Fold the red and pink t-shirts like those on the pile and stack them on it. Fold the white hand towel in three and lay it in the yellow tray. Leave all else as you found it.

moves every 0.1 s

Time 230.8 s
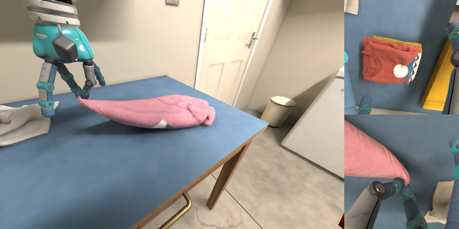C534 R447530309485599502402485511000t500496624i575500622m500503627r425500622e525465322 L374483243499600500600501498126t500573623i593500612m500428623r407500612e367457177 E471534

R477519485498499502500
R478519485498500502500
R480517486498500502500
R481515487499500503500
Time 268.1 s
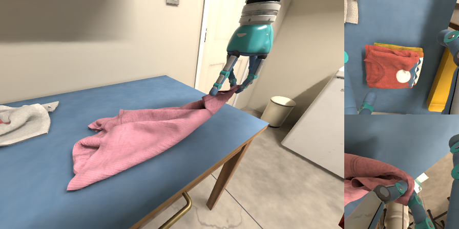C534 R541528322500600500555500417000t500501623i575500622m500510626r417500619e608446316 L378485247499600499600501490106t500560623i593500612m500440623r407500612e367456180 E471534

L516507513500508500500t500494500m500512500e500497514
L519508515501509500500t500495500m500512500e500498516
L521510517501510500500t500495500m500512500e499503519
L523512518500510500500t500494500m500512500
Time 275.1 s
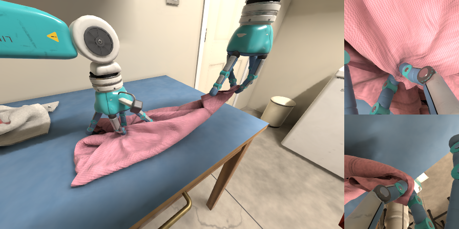C534 R541528322500600500555500417000t500501623i575500622m500510626r417500619e608447316 L464556311500600500517500401000t500505624i589500615m500491626r411500615e417491257 E471534

Li497500502r503500502
hold
Li498500501
Li498500501r501500501
Li497500502r502500501
Li496500502r501500501
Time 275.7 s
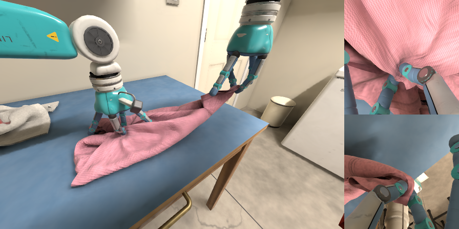C534 R541528322500600500555500417000t500501623i575500622m500510626r417500619e608447316 L464556311500600500517500401000t500505624i584500618m500491626r417500619e417491257 E471534

hold
Lr498500498
Li497500502
L500499500i496500502
L499495500
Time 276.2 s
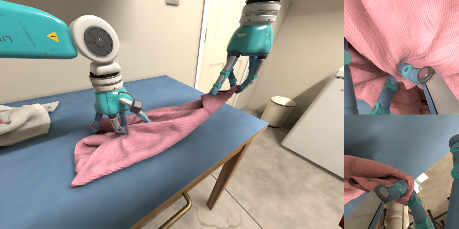C534 R541528322500600500555500417000t500501623i575500622m500510626r417500619e608447316 L464556311500600500517500401000t500505624i579500620m500491626r419500620e417491258 E471534

L499489499i498500501
L499482499i498500501
L498478499
L498475499
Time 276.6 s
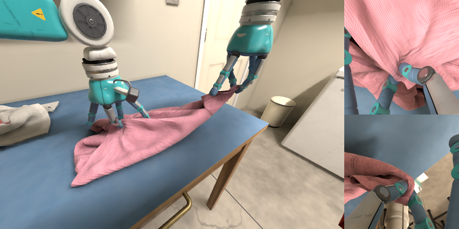C534 R541528322500600500555500417000t500501623i575500622m500510626r417500619e608447316 L463548310500600500517500401000t500505624i577500621m500491626r420500620e415487258 E471534

L498476499
L499480499
L499485499
L499492499
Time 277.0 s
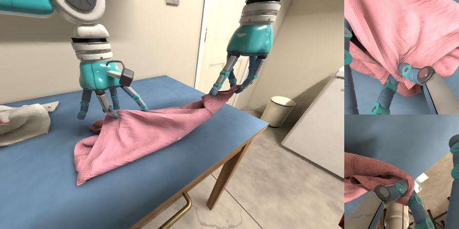C534 R541528322500600500555500417000t500501623i575500622m500510626r417500619e608446316 L462541310500600500517500401000t500505624i577500622m500491626r420500620e413483258 E471534

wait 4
L501498499
hold
R500497499 L500497499
R496487500 L496488495500499500500
R491476501 L492478491500497500500
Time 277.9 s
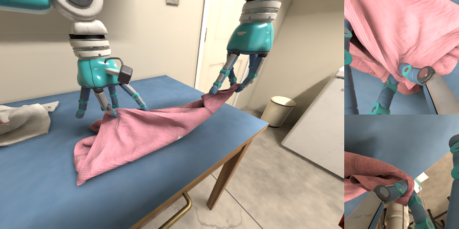C534 R540526322500600500555500417000t500501623i575500622m500510626r417500619e608446316 L462539310500600500517500402000t500505624i577500622m500491626r420500620e412482258 E471534

R489471500 L489473489500496500500
R488470500 L489473489500496500500e485491494
R489471501 L489473489499496501500
R489471501 L489473489499496501500
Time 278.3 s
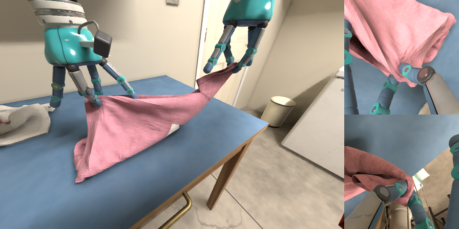C534 R535515323500600500555501417000t500501623i575500622m500510626r417500619e605442316 L458529306500600500522500403000t500505624i577500622m500491626r420500620e406477255 E471534

R488471500 L490472489500496500500
R488471499e490488501 L490473489500496500500
R488471499e490487500 L489473489500495500500
R488472499e489488501 L489473489500496500500
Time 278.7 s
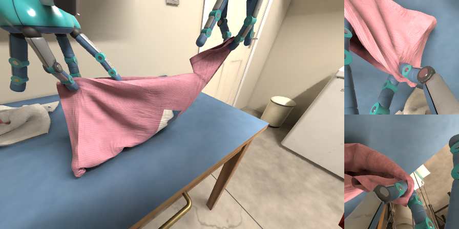C534 R530502323500600500555500417000t500501623i575500622m500510626r417500619e601437317 L452517301500600500529500404000t500505624i577500622m500491626r420500620e400471252 E471534

R488472499 L490473489500496500500
R488471500 L490474489499496500500e489482492
R487472499e488490501 L489474489499496500500e489476491
R487472498e487488501 L489473489500496500500e490478490
